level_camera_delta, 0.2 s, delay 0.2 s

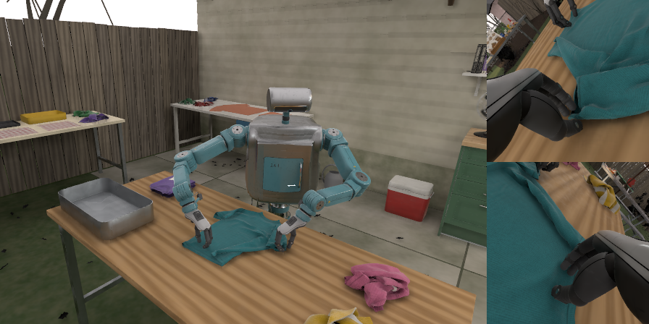R -149 751 1095, 0 100 0, 71 0 -71, 29, tips 15 25 124, 21 69 125, 5 69 125. L 185 752 1076, 0 100 0, 93 0 38, 18, tips 15 -31 124, 21 -63 125, 4 -63 125. Base. Camera 1576, 1 34 94, 100 -2 0

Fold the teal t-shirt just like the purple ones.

R512480487500502500504t500498500i500502500m500502500 L490479501500481500509t500505500i500496500m500496500 B500500500
